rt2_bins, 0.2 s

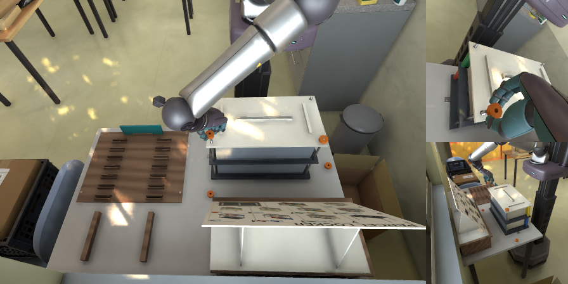R 421 -176 294, 1 0 -100, -83 56 -1, 20, tips 16 29 124, 23 63 125, 6 64 125, -10 43 56, -22 41 51. Base. Camera 890 -114 917, -57 -7 -82, -3 100 -6

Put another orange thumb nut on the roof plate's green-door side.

0 127 128 126 128 128 130 242 128 128 128 128 128 128 128 128 128 128 128 128 128 128 128 128 128 128
